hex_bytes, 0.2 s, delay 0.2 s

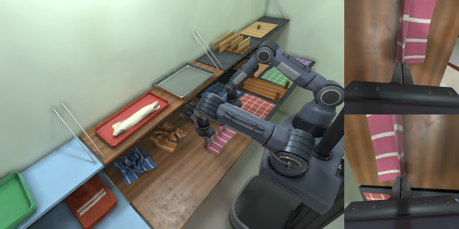R 338 961 973, 15 98 -15, -71 21 67, 2. L 125 960 749, 15 98 -14, 71 -21 -68, 2. Base. Camera 1013, -7 69 73, 100 10 0

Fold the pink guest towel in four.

80387E83E8347F9802FC38057758427C3812808FB5800800800
